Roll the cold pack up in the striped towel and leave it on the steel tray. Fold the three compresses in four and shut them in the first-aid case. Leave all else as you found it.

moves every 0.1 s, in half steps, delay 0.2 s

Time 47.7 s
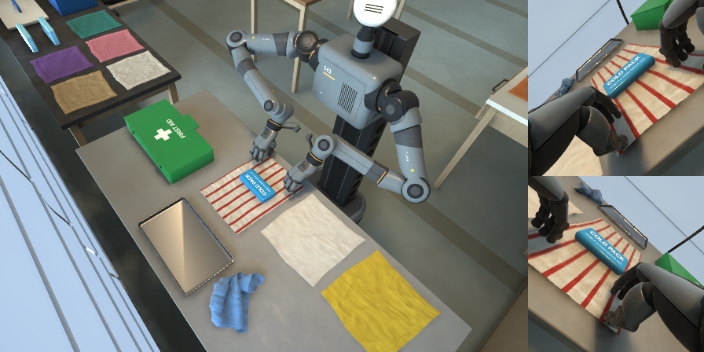C552 R510770482500600500428500431033t517522624i526571625m506571625r485572621e480694570 L539770446500600500583500556032t517478623i526428625m506429624r485428621e640734420

R500512500 L500512500
R499512502 L500512500
R499508502t501500500 Lt500501500
L500510500
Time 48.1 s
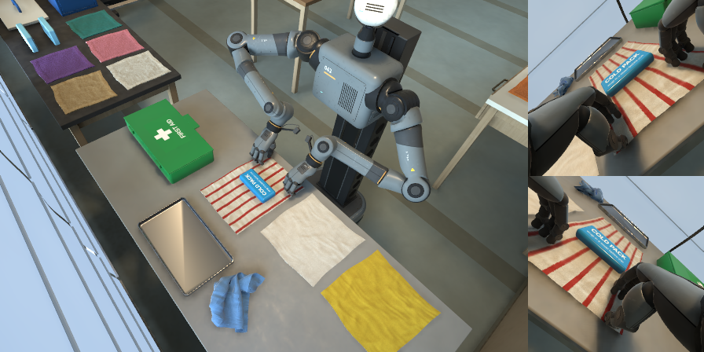C552 R510771482500600500428500431033t516522623i526571625m506571625r485572621e480694570 L539772446500600500583500556032t517477623i526428625m506429624r485428621e641734420

R497506501t501500500 L500508500
Rm500501500 Lm500500501
L500506500t500501501
R500504500 Lm500499501
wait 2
Rt500502500i500497500m500498500r500497500 Lt500497500i500502500m500503500r500503500
R498506499t500504500i500495500m500495500r500495500 L498506499t500494500i500504500m500505500r500505500
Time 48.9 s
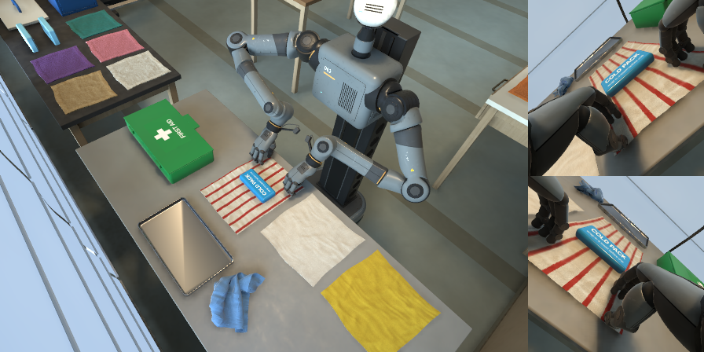C552 R510771482500600500428500431033t517522623i526571625m506572624r485572621e480694570 L539771446500600500583500556032t517477624i526429625m506429625r485428621e641735420

R495506497r500495500 L497506498i500505500m500505500r500505500
R495506497t500505500i499495500m500495500r500495500 L496508495t501494500i500505500m500505500r500506500
R495506497i499494500m500495500r500494500 L494508494t501494500i500505500m500505500r500506500
R493506496t500504500m500495500r500494500 Lt501494500i500505500m500505500r500506500
R493506496t501504500i499494500m500495500r501494500 L496506495t500493499i500505500m500506500r501506500
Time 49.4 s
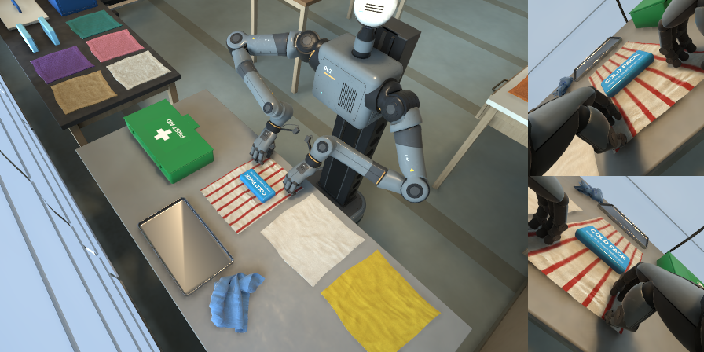C552 R509771481500600500428500431026t516525623i525567625m506566625r486565621e480694570 L538771445500600500583500556023t516474624i525434625m506434625r486435621e640735420

R495506497t501505500i499493500m500495500r501494500 L494506494t500492499i500505500m500506500r501506500
R495506497t500505500i499493500m500495500r501494500 L493506496t500493499i500505500m500506499r501506500
R495506497t500505500i499493499m500495500r501494500 L495506497i500505500m500506500r501506500
R496506500t500505500i499492499m500495500r501494500 L496506495t501496500i500505500m500505500r501506500
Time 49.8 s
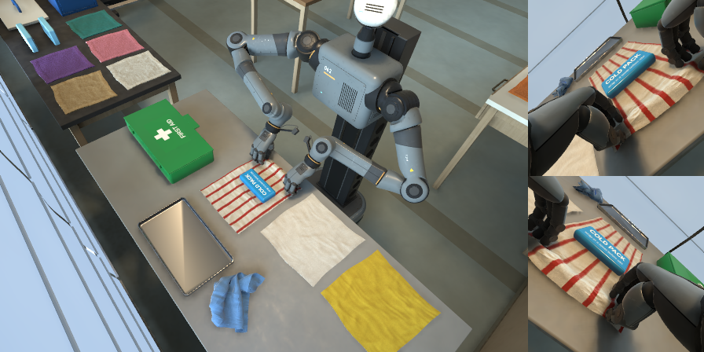C552 R508771480500600500428500431016t517529624i525561625m506560625r486558621e479694570 L537771445500600500583500556010t516467624i525440625m506441625r486442621e639735420

R496506500t500505500i499493499m500495500r501494500 L496506495t500496500i500505500m500505500r501506500
R495506497t500506500i499493500m500495500r501494499 L498508496t500496500i500505500m500505500r500506499
Rt500506500i499493499m500495500 L498508496t500495500i499505500m500505500
Rt500506500m500495500 Lt500494500i499506499m500505500
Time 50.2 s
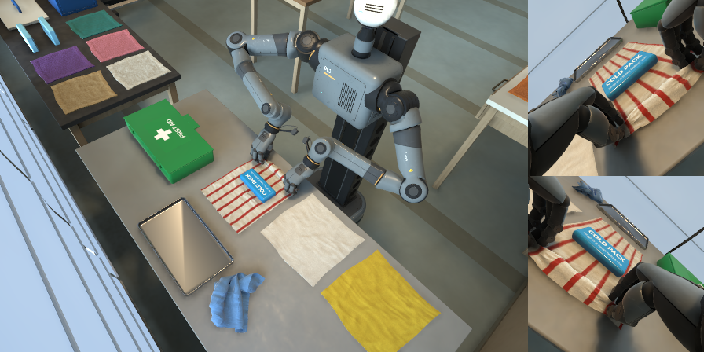C552 R507771480500600500428500431003t516534624i524554625m506553625r487550621e479694569 L536771444500600500583500556000t516463624i524446625m506447625r487451621e639735420

Rt501504499i500497499m500497499 Lt501495499i500504499m500503499
R497506501t502515495i499491496m500495497 L501508498t502484495i499509497m500505498
Rt504528489i499484493m500491495 Lt504472488i499516493m500509495
R497506501t505536483i498480490m500489494 Lt505463482i498521490m500512494
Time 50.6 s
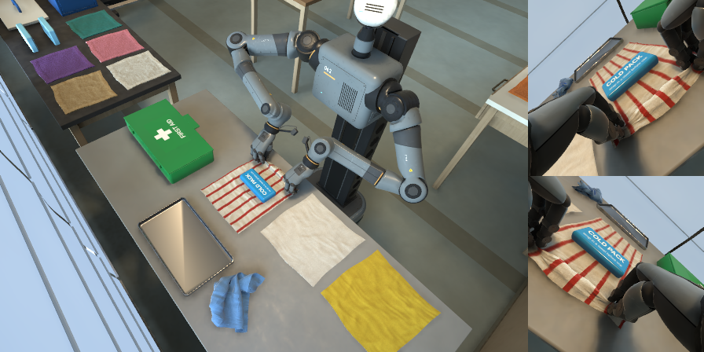C552 R507771479500600500428500431000t516535625i524550625m506551625r487547621e479694569 L536771444500600500583500556000t516463625i524449625m506448625r487453621e638735420

hold
Lt505465483
hold
hold
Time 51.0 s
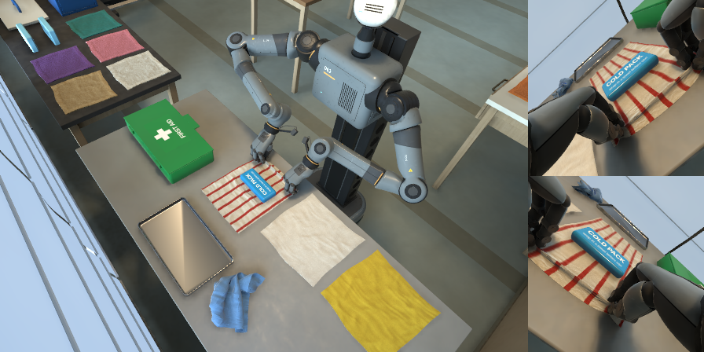C552 R507771479500600500428500431000t516537624i524550625m506549624r487547621e479694569 L536771444500600500583500556000t516461624i524449625m506448625r487453621e638735420

R497502501 L501502498
R496496500503500499500 L499496497501500498500
R494486499504498498500 L496486495502502497500
R490474497505500496500 L492476493503502495500
R486466492506500494500 L490468489505500491500
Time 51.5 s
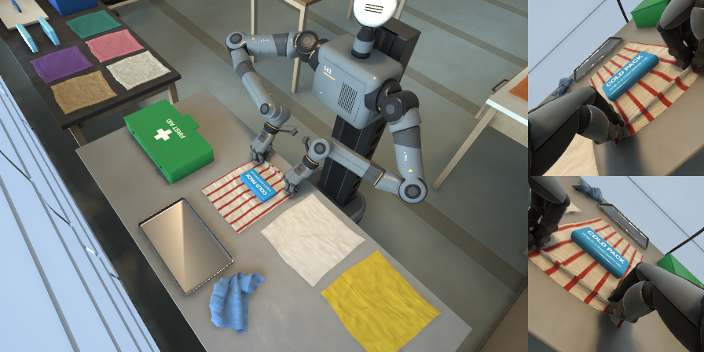C552 R506769479501600502428502430000t516537624i524550625m506549624r487547621e479693569 L535769443502600501583498555000t516461624i524449625m506449625r487453621e637735419

R482462487507500492500 L485464486506500490500
R477464484510500492500 L480464483506500490500
R474468480511500490500 L477468480507500488500
R471470478512500488500 L474470478508500486500
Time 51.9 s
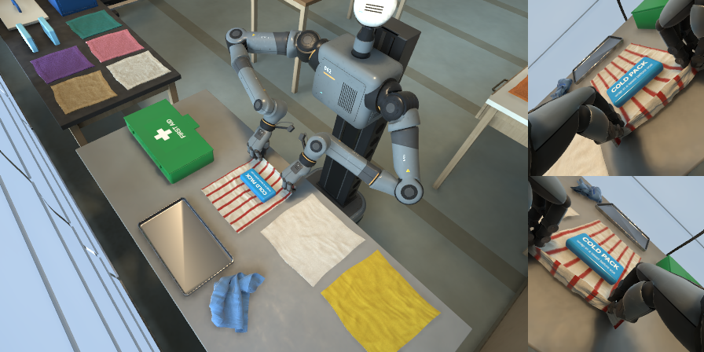C552 R503762477506600506428509431000t516537624i524550625m506549624r487547621e479688568 L532763441508600506583491555000t516461624i524449625m506449625r487453621e630734416

R469472477512500488500 L472472477508500486500
R469478477512500488500 L471480474508500486500
R469486477510500487500 L471488474509502484500
R469494477513500487500 L470494476509502484500
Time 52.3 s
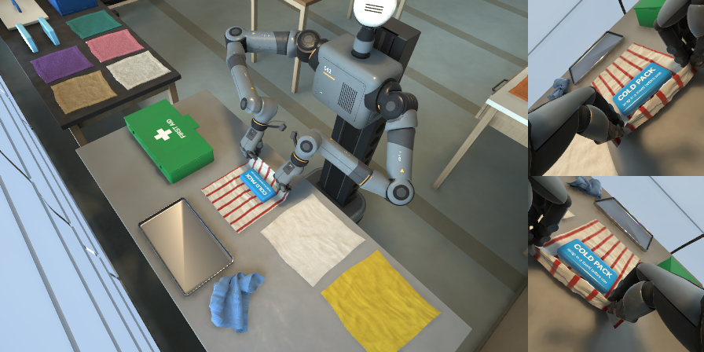C552 R498757472515598515429521432000t516538624i524550625m506549624r487547621e478686565 L526757436517598512581479554000t516461624i524449625m506449625r487453621e620732414

R469498477512500488500 L470498476508500486500
R469502477512500488500 L471502474508500486500
R469504477512500488500 L470506476508500486500
R469508477512500488500 L470510476508500486500
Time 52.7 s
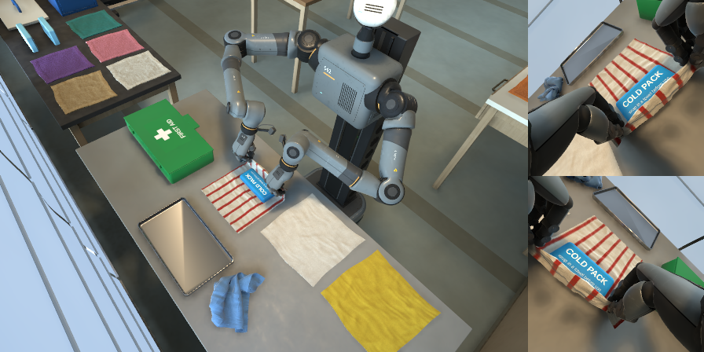C552 R491756466525594524432535435000t516538624i524551625m506549624r487547621e477687559 L520757431529594520578465551000t516460624i524449625m506448626r487453621e611730413

R471512478511500490500 L473514475507500488500
R474518480508500491500 L475518479506500490500
R477520484507500492500 L481520482505500491500
R483516490505500496500 L487516487503500495500
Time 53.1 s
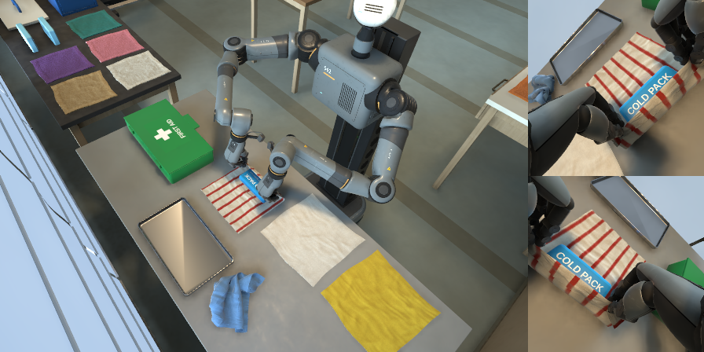C552 R486759462532589531436545438000t516538624i524551625m506549624r487547621e478690552 L514760427538589525574455549000t516460624i524449625m506448626r487453621e603728414

R490510494 L491512492502500497500
R496504500500500500500
R497500501
L501500498
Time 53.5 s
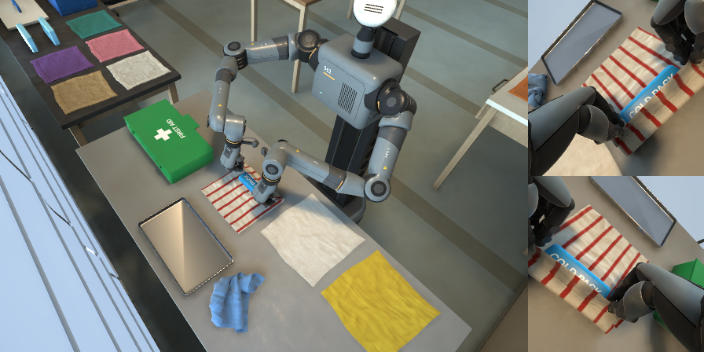C552 R484761461534588532436547439000t516539623i524551625m506549624r487547621e478692549 L513762425540588526573452548000t516460624i524449625m506448626r487453621e600727414

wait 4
R498498499t504527487i499483492m500494496r500503501 L499500497t505471487i499516493m500508495r500497501
R497498498t502509495i500499498m500506499r499512501 Lt502490495i500501498m500496498r499488501
R497498498t501489500i501515500m500519501r498524502 L498498496t501511499i502484500m500485499r498476502
R498498496t501482501i502519500m500516501r498517500 L498498496t501518499i502481500m500481500r498483500
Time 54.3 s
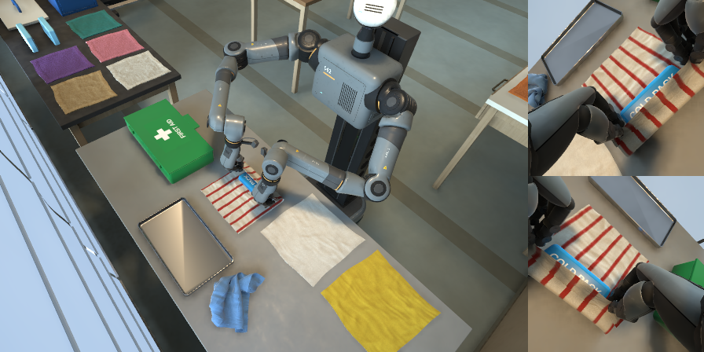C552 R484761461534588532436547439000t516539623i524552625m506550624r487549621e478692549 L512762425539588526573453549000t516460624i524449625m506448625r487451621e600727414

R498498496501500498500t501479501i502520499m500516500r499509499 L497498498t501522500i502479499m500484500r499491499
R499498497t500489501i501510500m500508500r500505499 L496498500499500502500t500512501i501490500m500492500r500495499
R499496497i500503500 L496498500t500504501i500497500m500498500
R498496496t499500500i500499500
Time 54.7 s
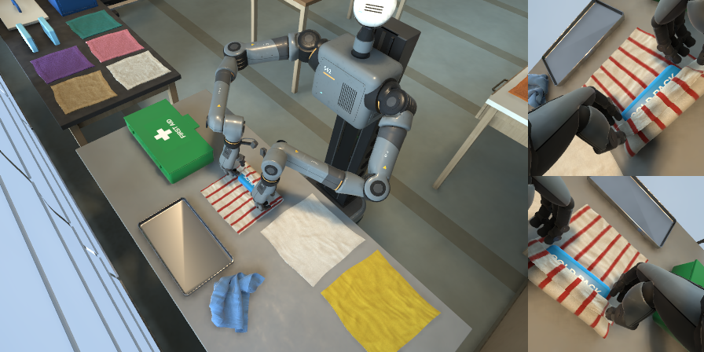C552 R483761460534588533437547439031t517523623i526571625m506569624r486568621e478692548 L512761424539588526573453549032t517477623i526429624m506429625r486432621e599727414

R498498496t500501500 L497500498t500499500
R499500497t500501500 L497500498i500501500
R499500497
L500498500
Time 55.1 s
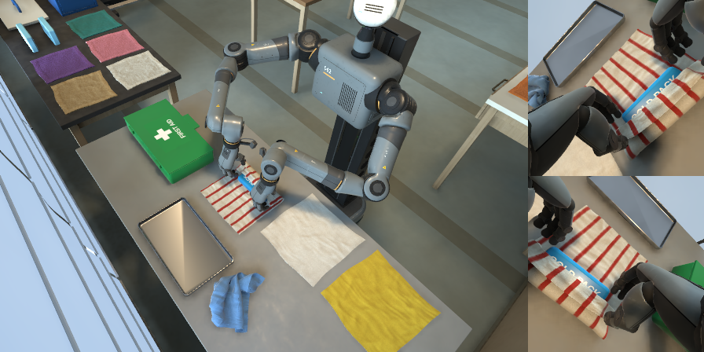C552 R483761459534588533437547439034t517522624i526572625m506572625r485572621e478692547 L511761424539588526574453549034t517478624i526428625m506428625r485428621e599727414

hold
hold
L500500500
hold
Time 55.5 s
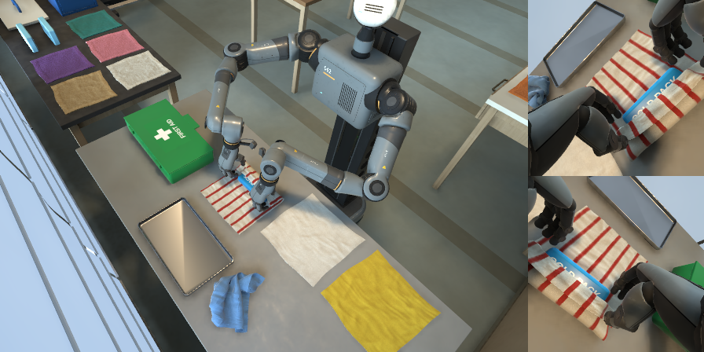C552 R483761459534588533437547439033t517522624i526572624m506572625r485572621e478692547 L511761424539588526574453549033t517478624i526429625m506428625r485428621e599727414

hold
L500502500
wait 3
R502494501499500502500 L502494501499500502500
R504490500498498503500 L504488505498502503500
R509482501494494506500 L507480509496506507500
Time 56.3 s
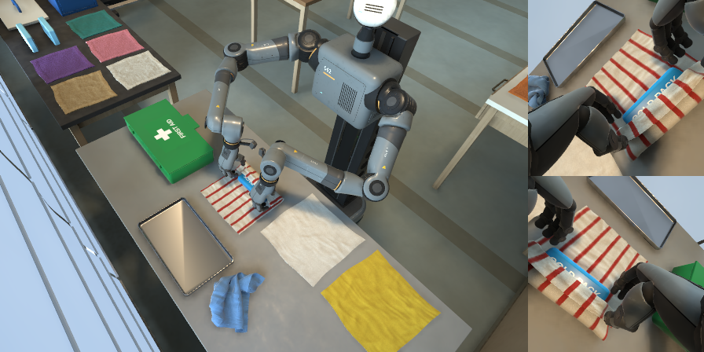C552 R483760459534588533436547439033t517522624i526572624m506572625r485572621e478692547 L511761424539589526574454549033t517478624i526429625m506428625r485428621e599727414

R514476504490490508500 L509476512494510510500
R516478505490488508500 L512478514494510510500
R518486506490490508500 L513484517494510510500
R519494507490488508500 L512494519493512512500e526500492
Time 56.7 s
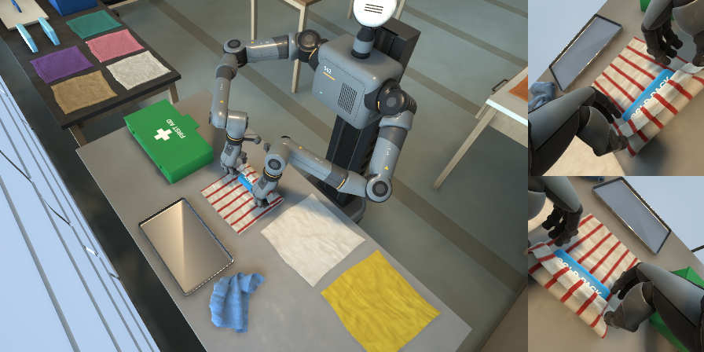C552 R485756460527592529438540432033t517522624i526572624m506572625r485572621e477689551 L512757426534592520580460546033t517478624i526429625m506428625r485428621e602727413

R520500509490488508500 L514500520494512510500
R522502510490488508500 L516502521496512511500
R524502510490488508500 L516502521496512511500
R526504511489486507500 L516504524496514511500
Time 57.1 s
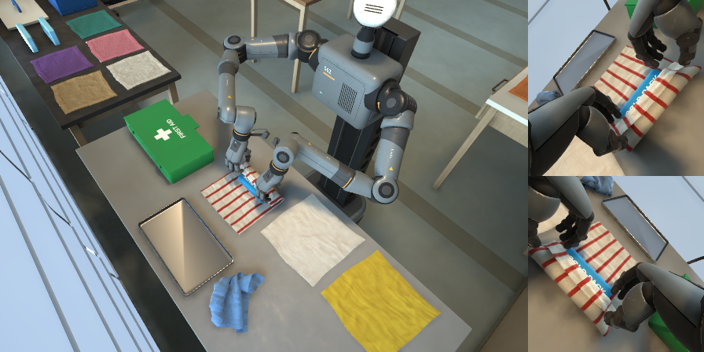C552 R490756461517596524443529423033t517522624i526572624m506572625r485572621e477688555 L515756431526596512587471539033t517478624i526429625m506428625r485428621e608728412

R524506510490488506500 L517506522496512511500
R522510510493490505500 L516510521497508510500
R520514509495494504500 L513516517499506506500
R512516507 L508518510499504502500
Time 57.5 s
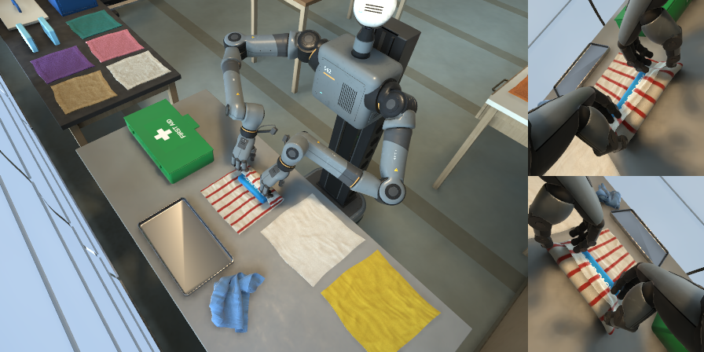C552 R494757463512598519448522417033t517522624i526572624m506572625r485572621e477688560 L518758435520598507592478533033t517478624i526429625m506428625r485428621e615730412

R507516504 L506516506
R503512502
hold
hold
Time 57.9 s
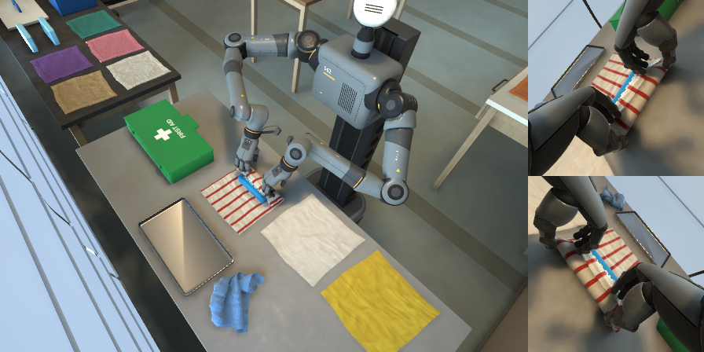C552 R496760464511598518449521417033t517522624i526572624m506572625r485572621e478689560 L520761436520598506593479532033t517478624i526429625m506428625r485428621e617731413

L500500500
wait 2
L500502500
R498502499 L498504499
R497506498 L498506499
R497508498 L497506498
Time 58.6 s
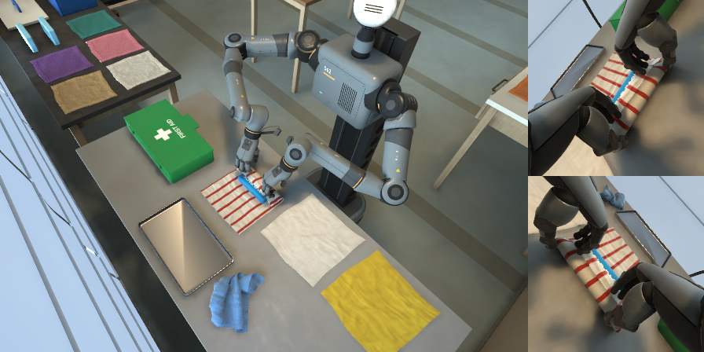C552 R496760464511598518449521417033t517522624i526572624m506572625r485572621e478690560 L520761436520598507593479532033t517478624i526429625m506428625r485428621e617731413

R498506499 L498506499
L499504497
L501502498
R500500500
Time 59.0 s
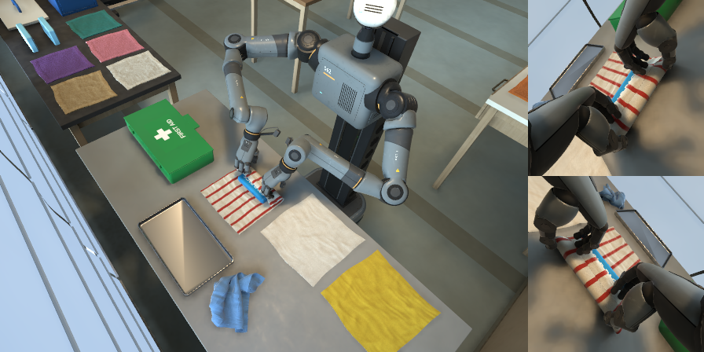C552 R495762464511598518449521417033t517522624i526572624m506572625r485572621e478690560 L519762436520598507593479532033t517478624i526429625m506428625r485428621e617731413

hold
R500502500 L500502500
hold
hold
hold
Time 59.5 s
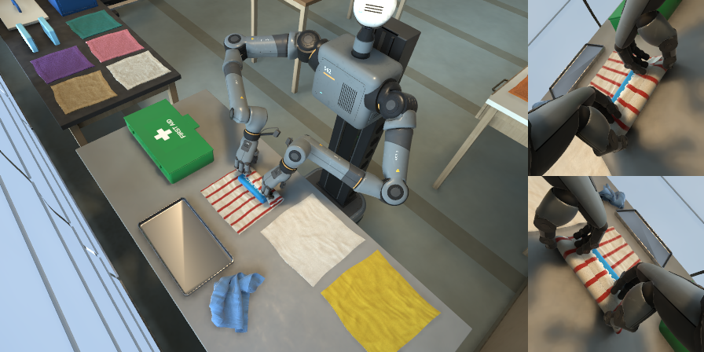C552 R495762464511598518449521417033t517522624i526572624m506572625r485572621e478690560 L519763436520598506593479532033t517478624i526429625m506429625r485428621e617731413

L500502500
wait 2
R494502494 L496500495
R489502491 L489500491i500499500
R487502490 L485502489
R485500489 L485502489
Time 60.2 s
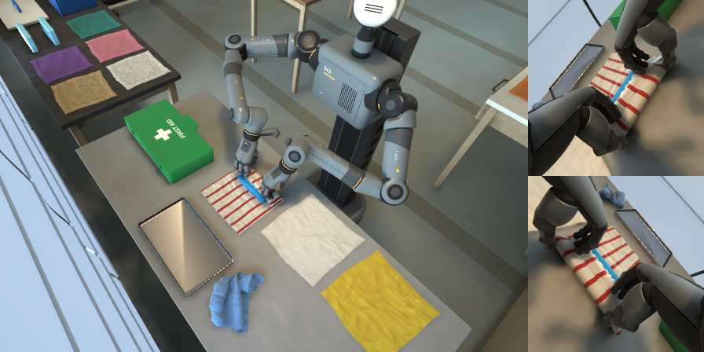C552 R494762463511598518449521417033t517522624i526572624m506572625r485572621e478691559 L518763435520598506593479532033t517478624i526429625m506429625r485428621e616731413

R485500489 L487500490m500499500
R487500490 L487500490
R487500490 L487502487
R488500488 L485502489
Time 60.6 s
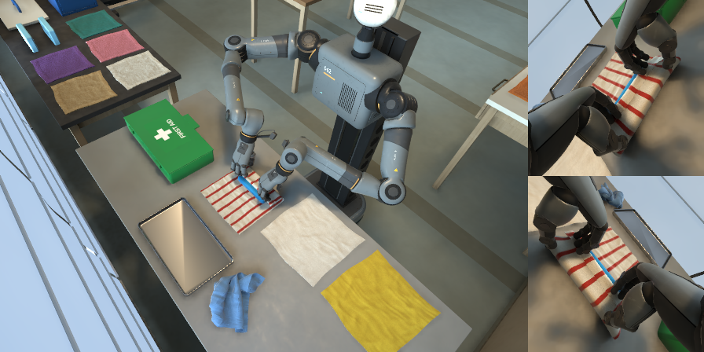C552 R491762460511598518449521417033t517522624i526571624m506572625r485572621e478691558 L515763432520598506593479532033t517478624i526429625m506429624r485428621e614730413

R488500488 L487500490m500499500
R487500490 L487500490
R485500489 L487500487
R485500489 L487502487
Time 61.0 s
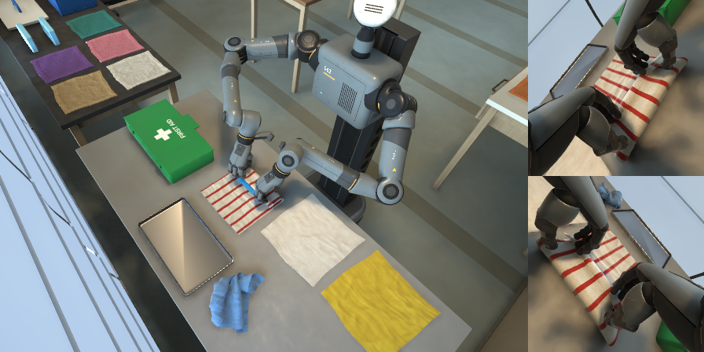C552 R489762458511598518449521417033t517522624i526571624m506572625r485572621e478691556 L512763430520598507593479532033t517478624i526429625m506429624r485428621e612730413

R487500490 L487502490
R488500488 L487500490
R488500488 L487500490
R487500490 L487502490
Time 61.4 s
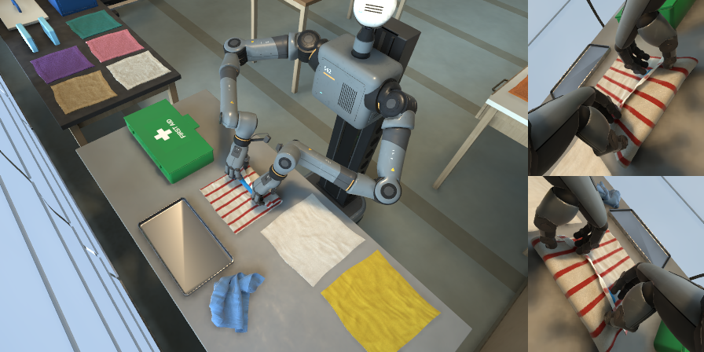C552 R486762456511598518449521417033t517522624i526571624m506572625r485572621e478692554 L510763428520598506593479532033t517478624i526430624m506428624r485428621e609729413

R492500493 L492502493i500497500m500501500
hold
Li500496501
hold
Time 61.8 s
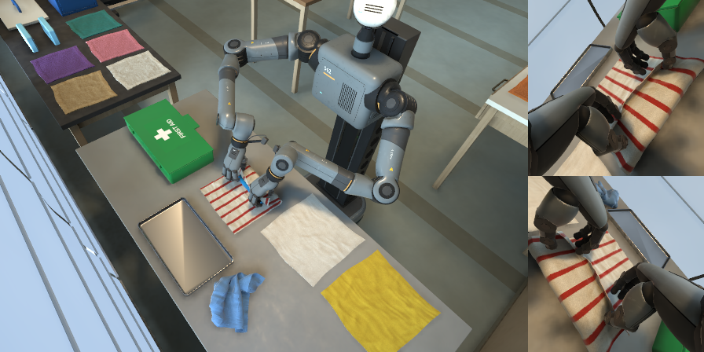C552 R484762454511598518449521417033t517522624i526571624m506572625r485572621e478692553 L508763427520598507593479532033t517478624i526430624m506428624r485428621e608729413

hold
hold
R497500498t500502500i500499500m500497500r500497500 L497502498t500498500i500501500m500502500r500503500
R495500497497500501500t500505500i500496500m500495500r500495500 L495502497498498503500t500495500i500504500m500505500r500505500
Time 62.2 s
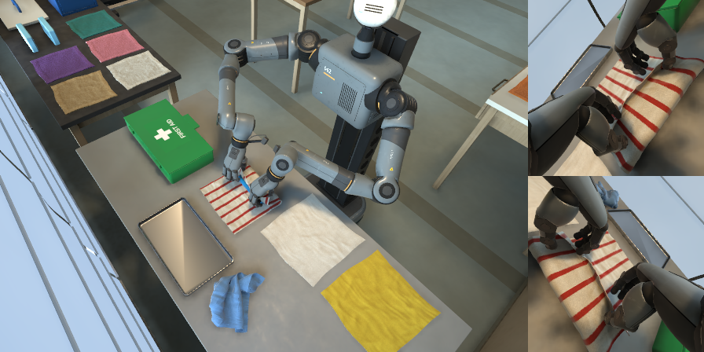C552 R484762455511598518449521417033t517522624i526571624m506572625r485572621e478692553 L508763427520598507593479532033t517478624i526429625m506428624r485428621e608729413

R494500494494502503500 L491500492499496506500
R491500492493504505500t500501500i500501500m500499500r500497500 L488500488497496510500t500493499i500503500m500502500r500505500
R484500488490506506500t500506498i500497499m500498499r500495500 L483500485496494511500t500499500i500500501m500501500r500501500
R479500485489506507500t500501500i500498500m500499500r500500499 L478502482495492513500t500494498i500504499m500502499r500504500
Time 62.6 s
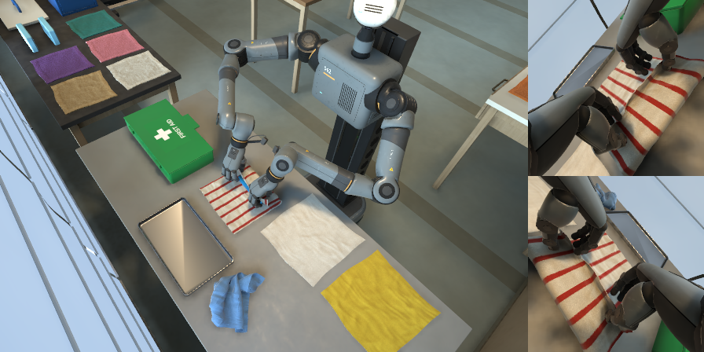C552 R483762453509599514447517417025t517526624i525568624m506567625r486567621e478692554 L506763425515599505593484534023t517473623i525434625m506433624r486434621e609729413

R477500484488508509500t500504499m500498499r500497500 L475500479496492514500t500501500i500499500m500501500r500499500
R473500482489510507500t501509498i500496499m500497499r500498500 L475500476496490511500i500499500
R469502482491512507500t500498500i500500501m500501500r500502500 L472502472496488511500
R466504480493512505500i500501501 L469504470497488510500t500502501
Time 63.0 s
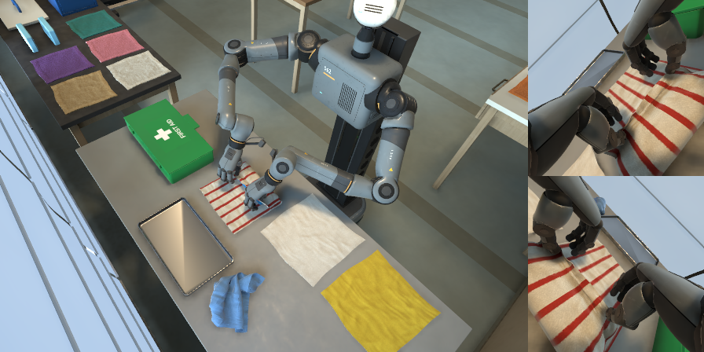C552 R477762449504600505441506419018t517531622i525566624m506565624r486564621e478693554 L501763420506600503591493540021t517471623i525434625m506434624r486435621e608730414

R463504480493512505500t499494502m500502501 L467504469496488507500
R462504482495512504500 L468504467497488505500
R462502482498512503500 L471504467498490503500
R460502481499512502500 L472502465499492502500
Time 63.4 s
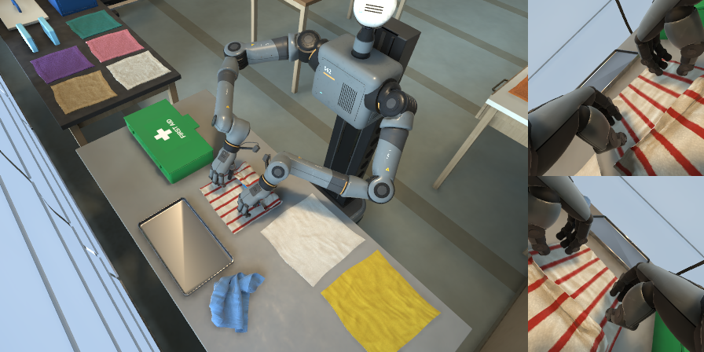C552 R469763445501600500434501425023t517527624i525567625m506567625r486567621e478694551 L493764414500600501588499548023t517473624i525434625m506433624r486434621e604731416

R463502480500510500500 L472502465500492500500e473484498
R462502482500510500500 L471502467500492500500
R463502483499510502500 L473504468500494500500
R466506482499508502500 L475506471499494502500
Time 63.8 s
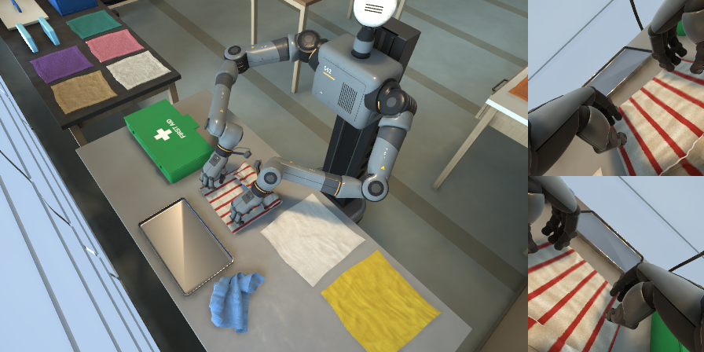C552 R461764441501600500428501430023t517527624i525567625m506567625r486567621e479695545 L487765406500600500584500554023t517473624i525434625m506433624r486434621e598728416

R474510485500506500500 L477510475
R479516488500504500500 L483516481500496500500
R486514492 L488514488
R493510496 L492508493
